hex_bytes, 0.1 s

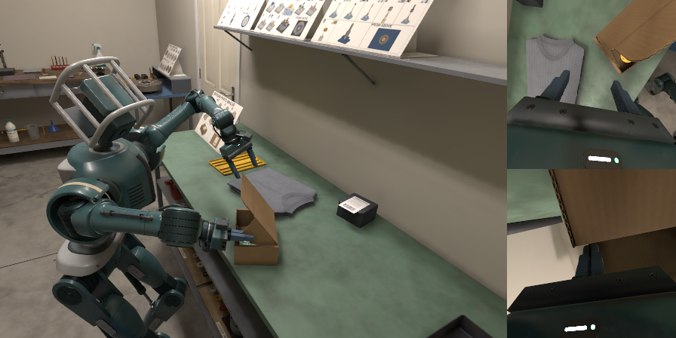R 16 671 835, 99 14 2, -2 2 100, 2. L -5 554 1090, 42 91 -4, -73 31 -61, 77. Base. Camera 781, 2 45 89, 100 -4 0

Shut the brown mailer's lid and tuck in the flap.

800800800800800800FFA87D78A7E57687B89712F6800800800
